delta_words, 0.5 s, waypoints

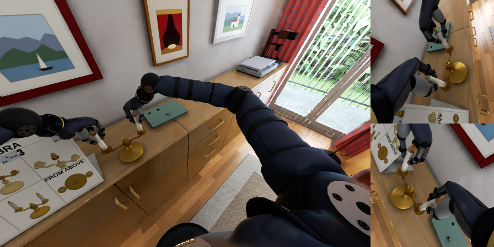R -227 402 421, -1 100 1, -97 -2 25, 11, tips 15 33 124, 24 59 125, 6 59 125, -10 43 56, -22 42 51. L -357 400 312, -2 100 3, -28 2 -96, 12, tips 15 -32 124, 24 -58 125, 6 -58 125, -10 -43 56, -22 -42 51. Base. Camera 596, 0 71 71, 100 0 0

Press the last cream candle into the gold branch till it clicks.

R down 17 near 1 tipright 1 close 11t503524491i497485494m499488495r500500500l500500500 L down 16 away 1 close 12t502481494i498511496m500509495r500501500l500500500 B500500500
